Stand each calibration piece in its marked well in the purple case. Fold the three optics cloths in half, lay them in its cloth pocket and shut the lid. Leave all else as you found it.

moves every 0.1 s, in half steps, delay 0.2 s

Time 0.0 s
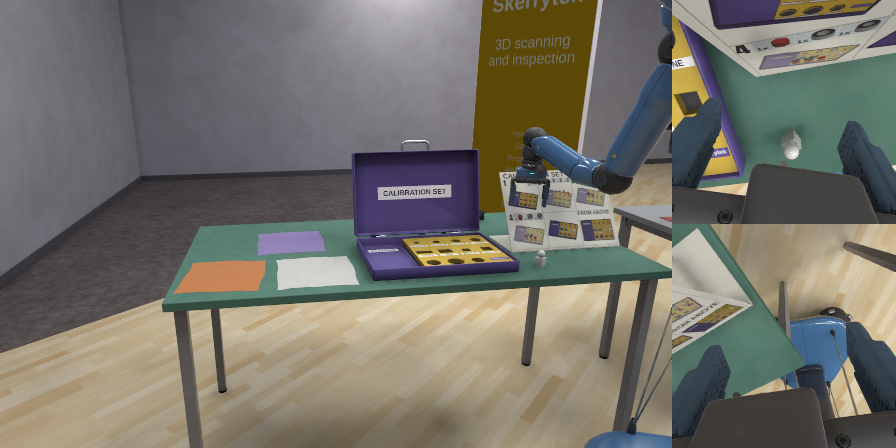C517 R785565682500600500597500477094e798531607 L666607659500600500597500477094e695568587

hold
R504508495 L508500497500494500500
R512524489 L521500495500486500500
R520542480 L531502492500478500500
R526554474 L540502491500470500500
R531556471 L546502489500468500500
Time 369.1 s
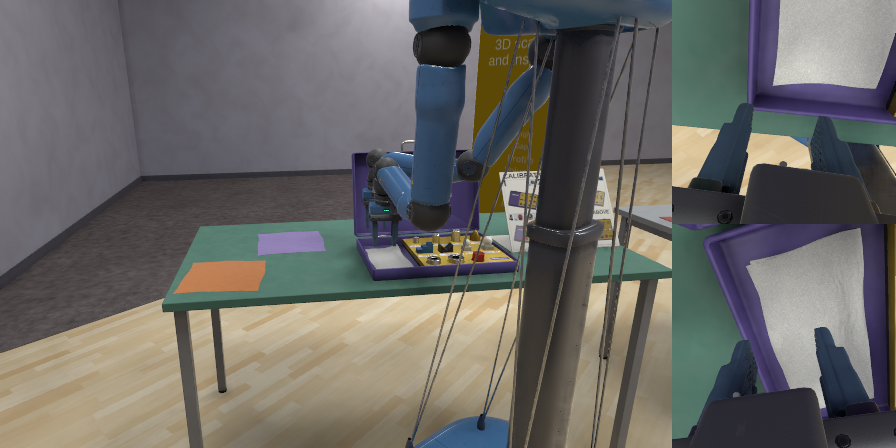C517 R533622650500600500600500505048e601562608 L535622602500600501600500505048e553574525

hold
hold
hold
hold
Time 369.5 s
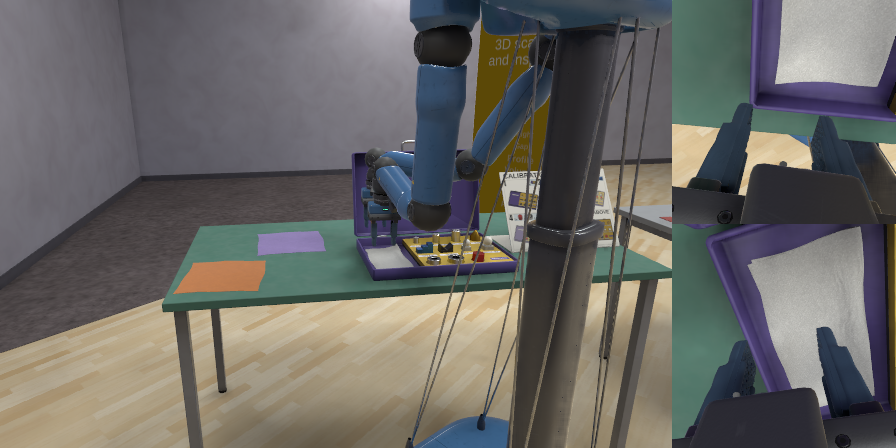C517 R532622650500600500600500505051e600561608 L535622602500600501600500505051e553574525

R502500499 B501501500
B504506500
B508514500
B512521500
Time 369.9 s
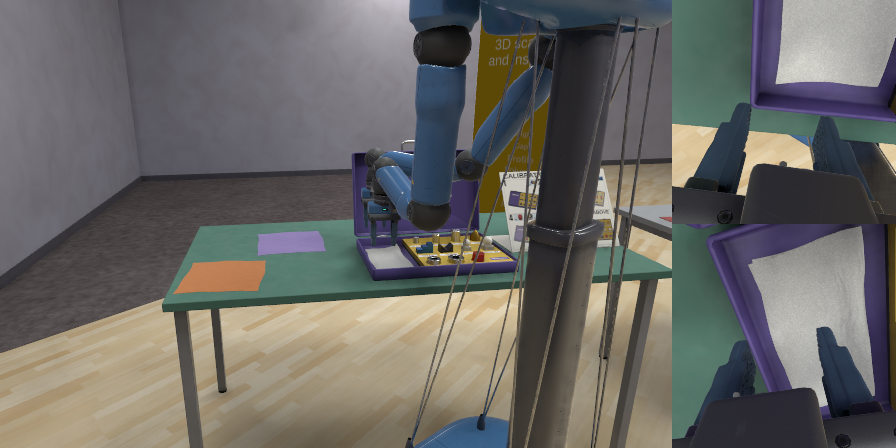C517 R532622650500600500600500505051e600562608 L535622602500600501600500505051e553574525

B516527500
B519534500
B522540500
B526544500
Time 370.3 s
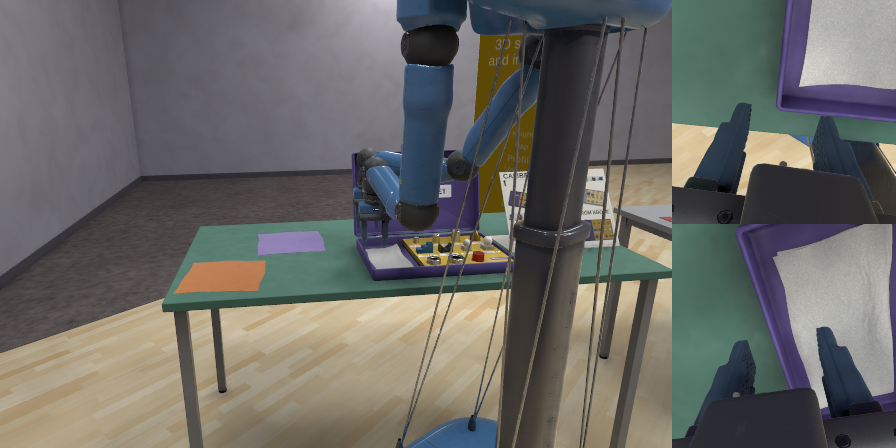C517 R523622649500600500600500505051e591562607 L525622601500600501600500505051e543574524

B529548500
B530552500
B532555500
B534557500
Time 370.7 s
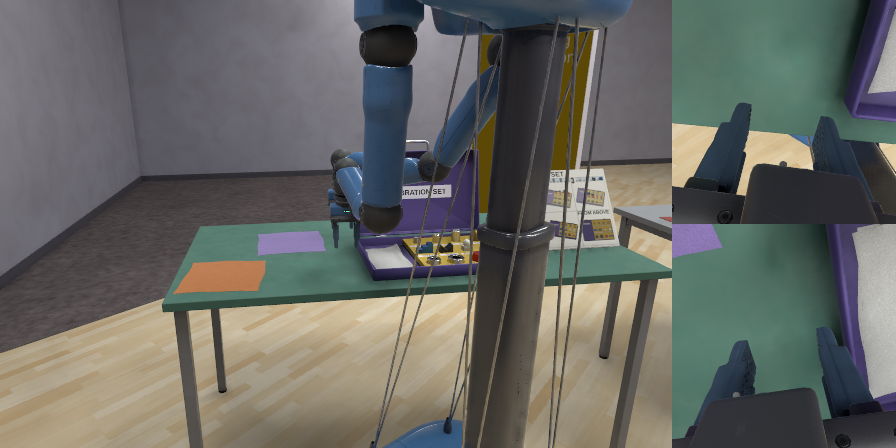C517 R500622646500600500600500505051e568562604 L503622598500600501600500505051e521574521

B535560500
B534560500
B534559500
B533557500
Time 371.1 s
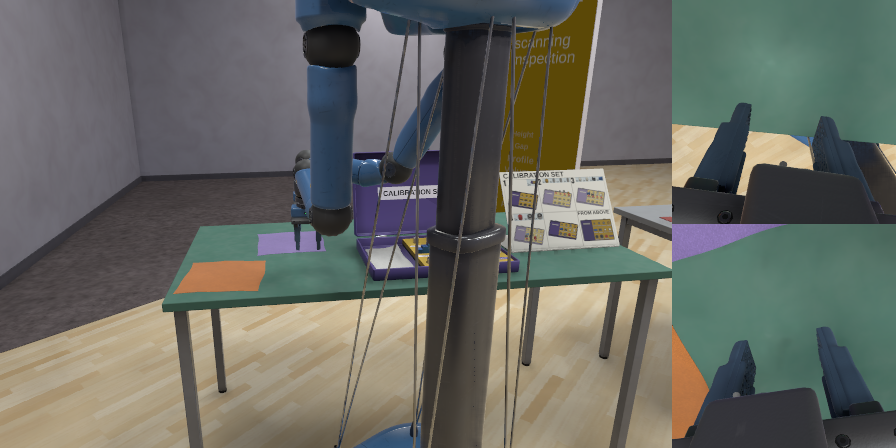C517 R471622642500600500600500505051e539562600 L473622594500600501600500505051e492574517

B532556500
B531553500
B529549500
B526545501
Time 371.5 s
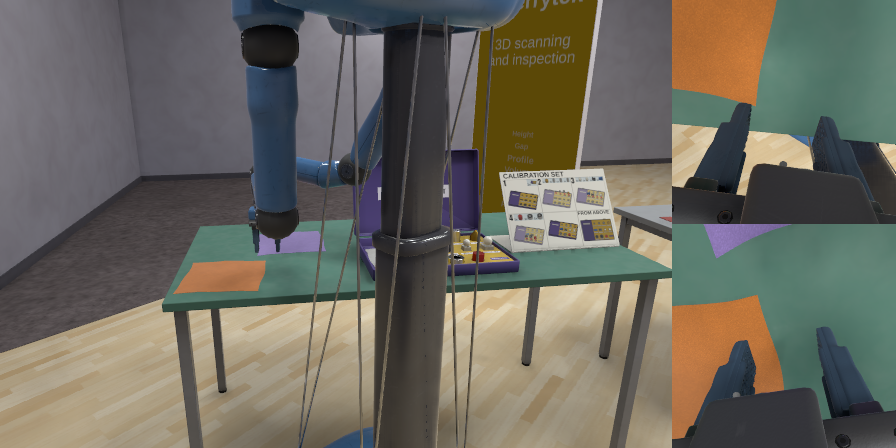C517 R441622638500600500600500505051e509562596 L443622590500600501600500505051e462574513

B523540501
B520534500
B516528500
B513522500
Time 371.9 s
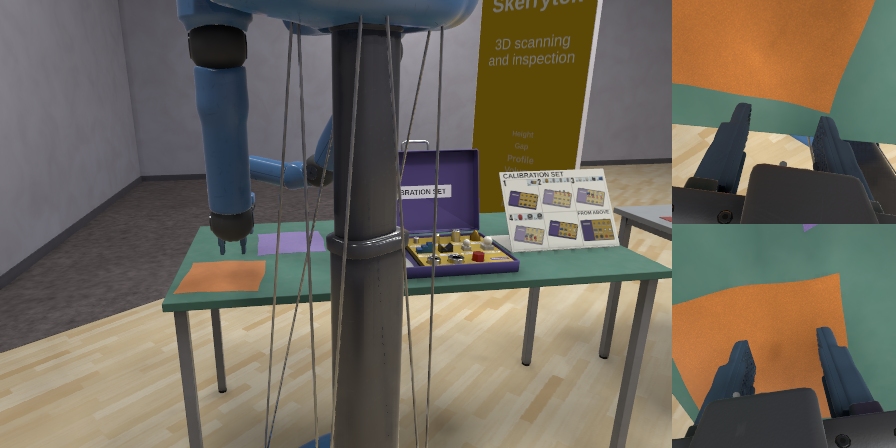C517 R417622635500600500600500505051e486562593 L420622587500600501600500506051e439574509

B509515500
B504507500
hold
hold
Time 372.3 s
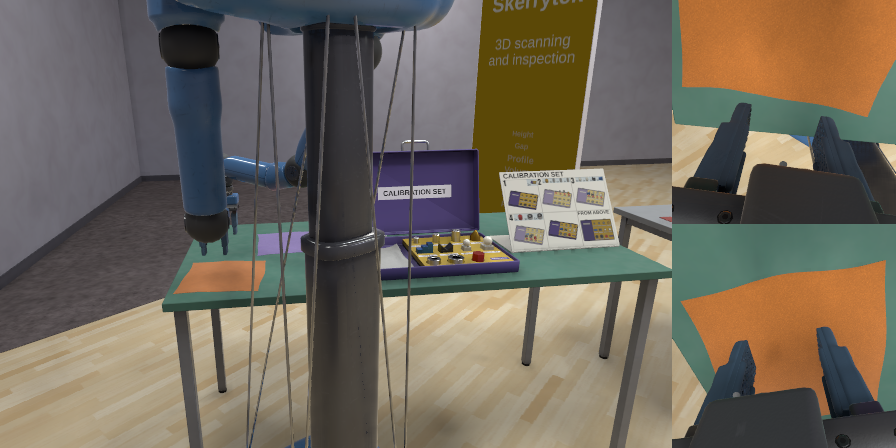C517 R405622633500600500600500505051e474562592 L408622585500600501600500506051e427574508

R506512501 L504512499
R500530500 L502530499
R497544500 L499544498
R498552501 L498552501
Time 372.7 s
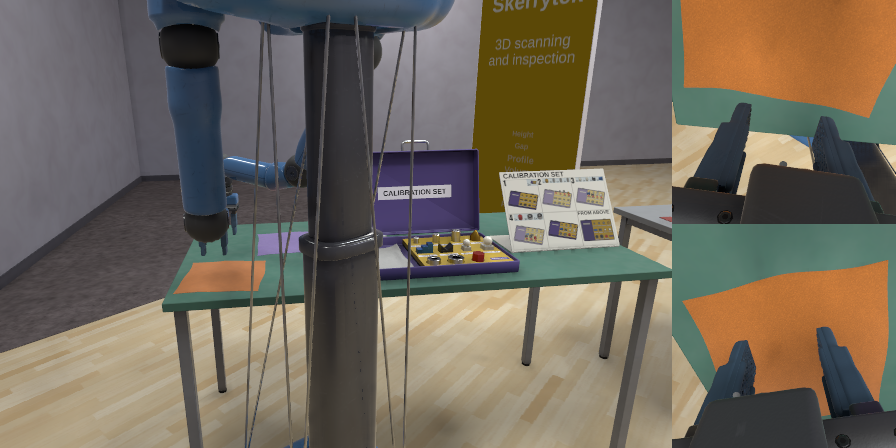C517 R406623633500600500600500505051e474562591 L409623585500600501600500506051e427574508

R501556502 L500554500
R503556500 L503554500
R504554499 L504554499
R503552500 L503552500
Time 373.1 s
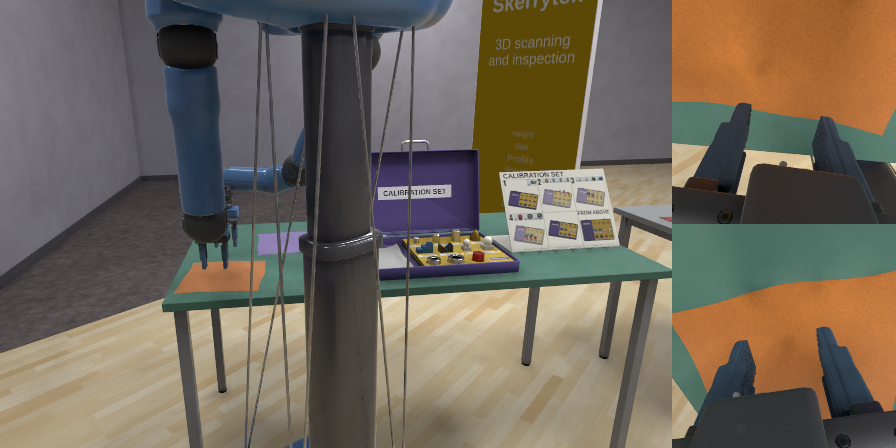C517 R405634633501600500600499505051e473561592 L408634585500600500600500506051e427574507

R501542502 L502542499500500500500
R498526501 L500528500
R500514500 L500512500
hold
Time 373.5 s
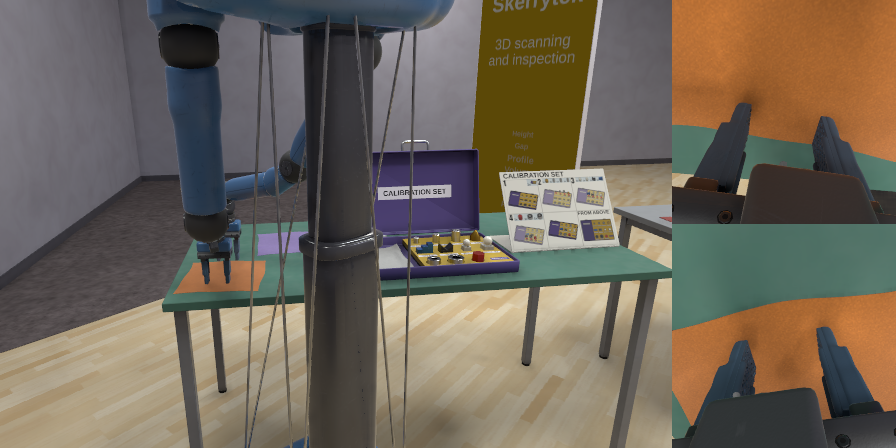C517 R406646634500600500600500505051e470558594 L409646585500600500600500506051e427574508

hold
hold
L500500500
R500502500 L500502500
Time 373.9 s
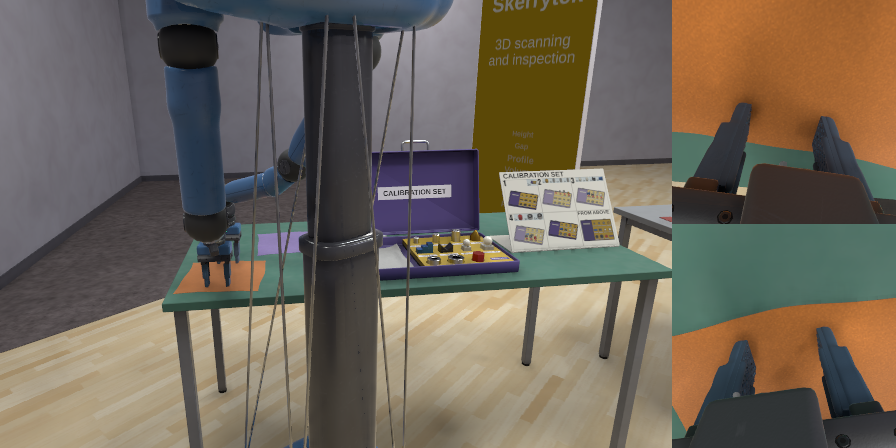C517 R406648634500600500600500505051e469558595 L409647585500600500600500506051e427574508

R500504500 L500504500
R500506500 L500506500
R500506500 L500504500
R500504500 L500502500
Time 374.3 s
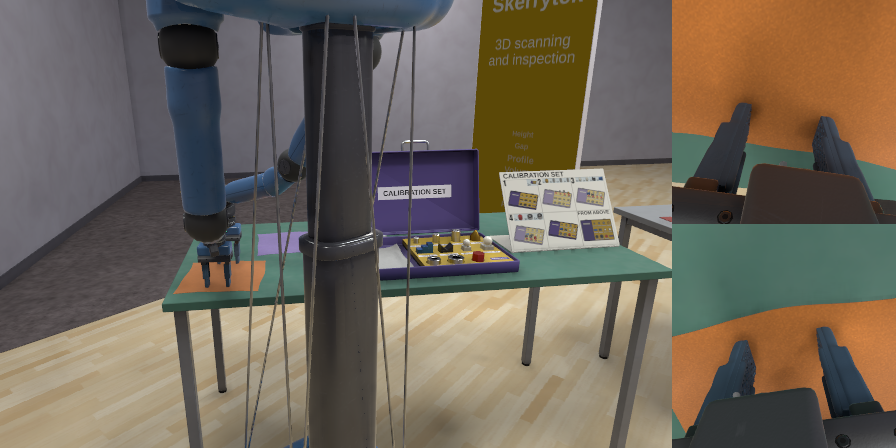C517 R406648634500600500600500505051e469558595 L409648585500600500600500506051e427574508

R500506500 L500502500
R500506500
R500508500498500501497 L500502500
hold
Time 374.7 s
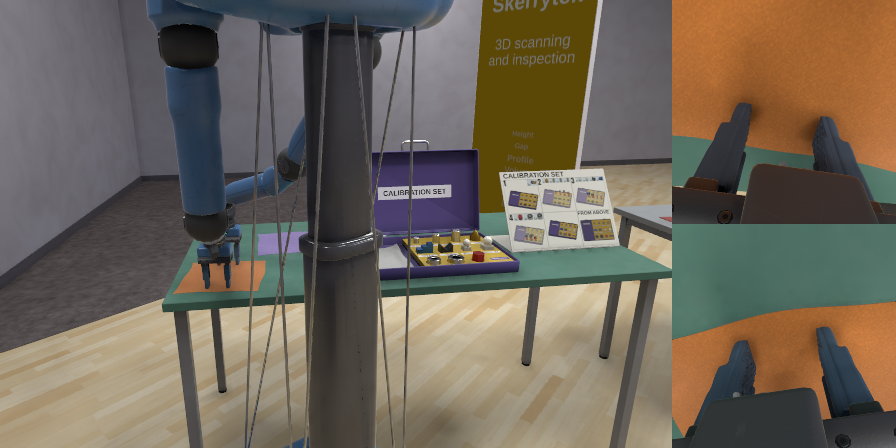C517 R406649634500600500600500505051e468557595 L409649585500600500600500506051e427574509

R500506500500500500490 L498504501498500501493
R500506500500500500490
L498500501500500500500
R502506499 L498502501500500500490
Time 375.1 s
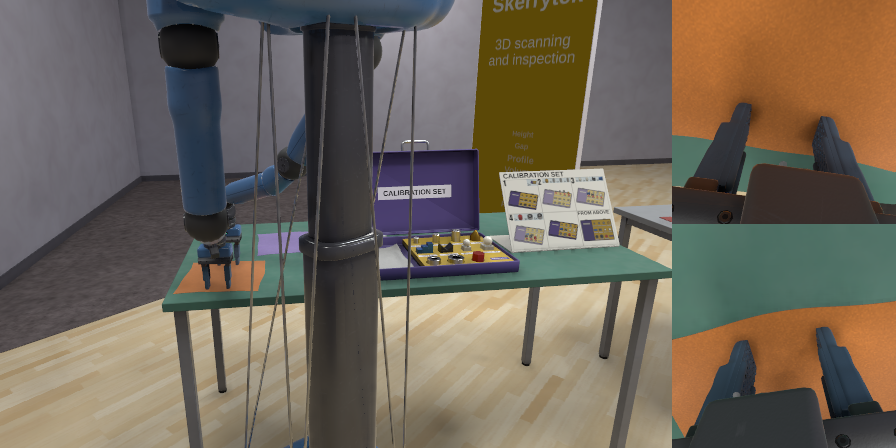C517 R406649634500600500600500505043e468557596 L409649585500600500600500506051e427574509

hold
R502508499 L498504501
R502508499500500500495 L498504501500500500495
hold
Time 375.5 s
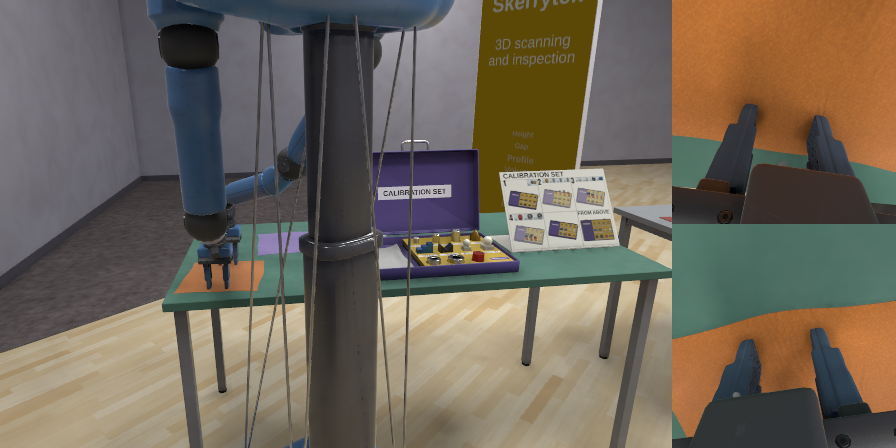C517 R406649634500600500600500505042e468557596 L409649585500600500600500506042e426574509

R502506499498500501492 L498504501500500500493
hold
R500508500500500500494 L500504500500500500493
hold
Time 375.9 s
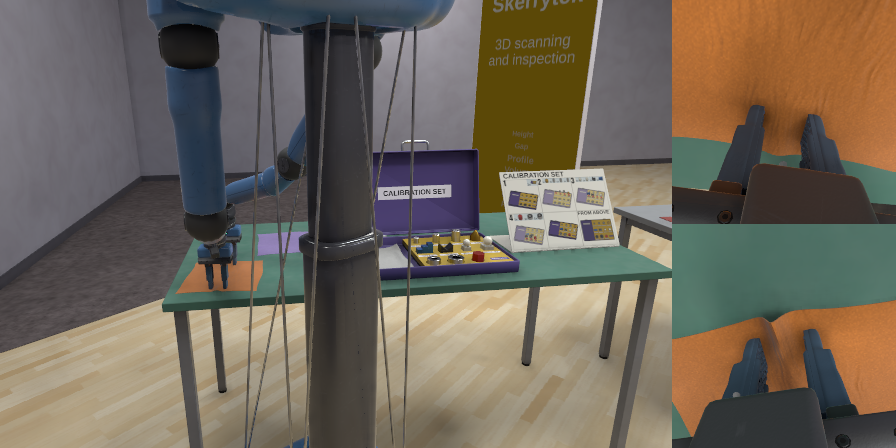C517 R406649634500600500600500505031e468557595 L409649585500600500600500506031e426574509

R499506498498500501492 L499504498500500500494
hold
R502506499500500500494 L497504500500500500493
hold
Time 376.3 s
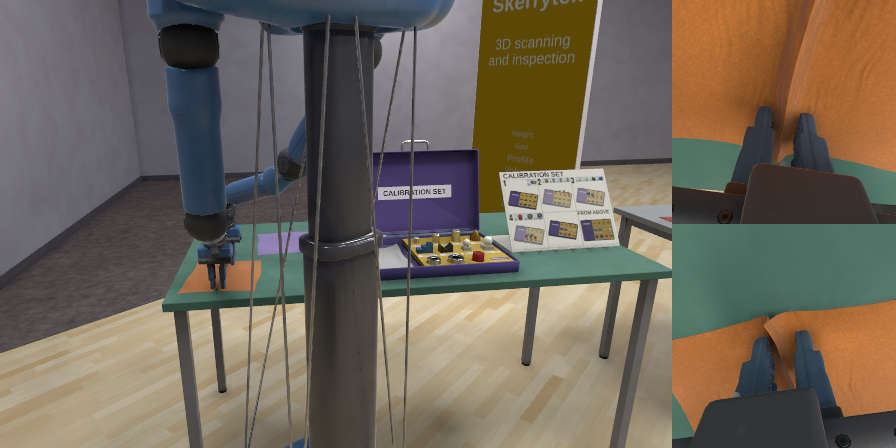C517 R406649634499600500600501505019e468557596 L409649585500600500600500506020e426574509

R500506500500500500494 L500504500500500500495
hold
R500508500 L500504500500500500495
R500508500498500501495
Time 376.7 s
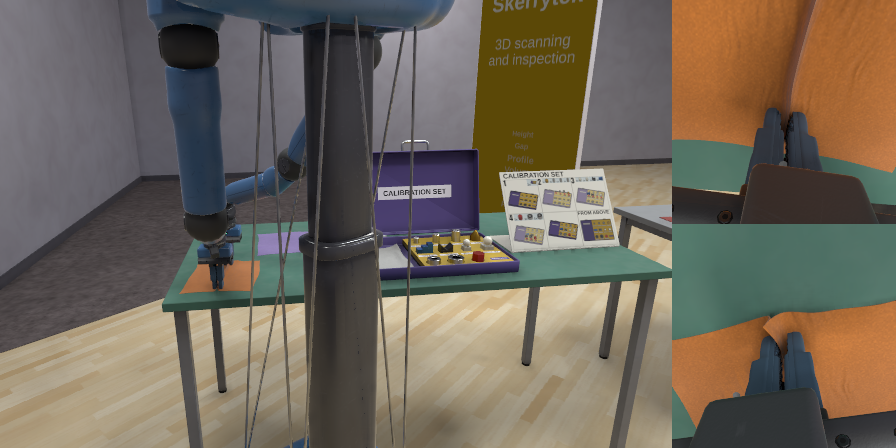C517 R406649634500600501600500505007e468557595 L409649585500600500600500506007e426574509

R500506500
R502506499 L499506498
hold
hold
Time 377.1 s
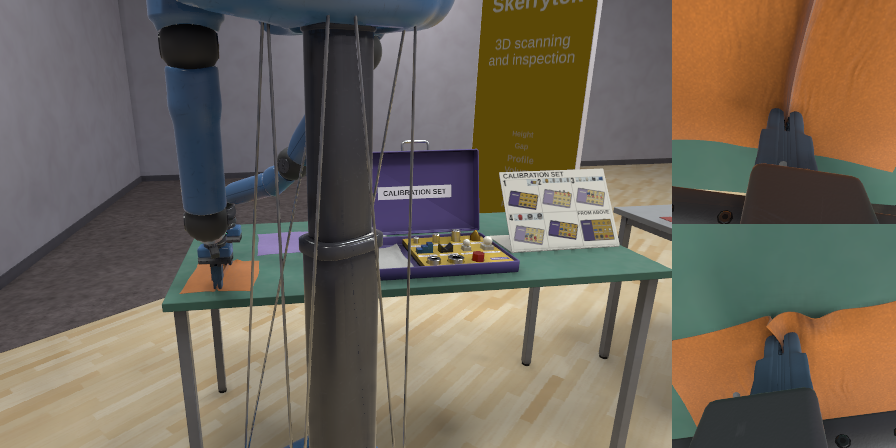C517 R406649634499600500600501505002e468557596 L409649585500600500600500506002e426574509

R502496499499500498500 L500496500
R502486499 L500484500
R500472500 L500472500
R500464500 L500464500
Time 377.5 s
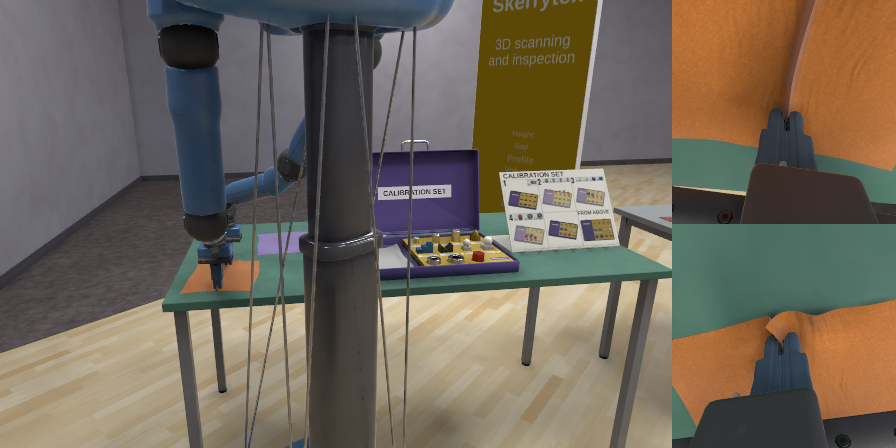C517 R406648634500600500600500505002e468557595 L409648585500600500600500506002e427574509

R500462500 L500462500
R500462503 L501464502
R498464504499498498500 L501466504
R496466508 L500464507500498500500
